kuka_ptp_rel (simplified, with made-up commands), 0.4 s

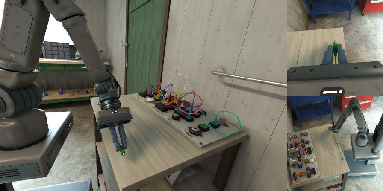R joints 22 17 19 142 -91 51 -29, 413 -190 40, 20 -74 -64, -97 -25 -1, 12. Torso joints 387. Base. Camera 386 -521 318, 24 92 -31, 97 -23 7

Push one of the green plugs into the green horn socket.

PTP_REL {A1 2.74, A2 -7.72, A3 1.57, A4 -8.97, A5 25.85, A6 -5.15, A7 -18.75}
GRIP(0.3)
